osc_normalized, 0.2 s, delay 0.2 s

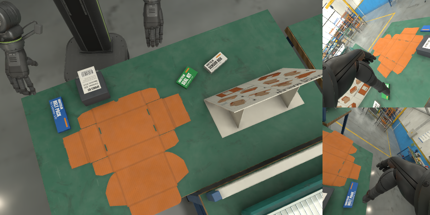R 561 43 1169, 0 0 -100, 100 0 0, 81, tips 13 -10 103, 18 89 104, 3 90 105, -11 90 102, -24 88 86. L 382 414 1132, 0 0 -100, -100 0 0, 81, tips 13 10 103, 18 -89 104, 3 -90 105, -11 -90 102, -24 -88 86. Base. Camera 917 431 1927, -30 2 -95, 4 100 0

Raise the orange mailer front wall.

[0.018, 0.010, -0.009, -0.001, 0.004, 0.000, -1.00, 0.000, 0.000, 0.000, 0.000, 0.000, 0.000, 0.000, 0.000, 0.000, 0.000, 0.000, 0.000, 0.000, 0.000, 0.000, 0.017, 0.010, -0.010, -0.001, 0.003, 0.000, -1.00, 0.000, 0.000, 0.000, 0.000, 0.000, 0.000, 0.000, 0.000, 0.000, 0.000, 0.000, 0.000, 0.000, 0.000, 0.000, 0.264, 0.138, 0.120]
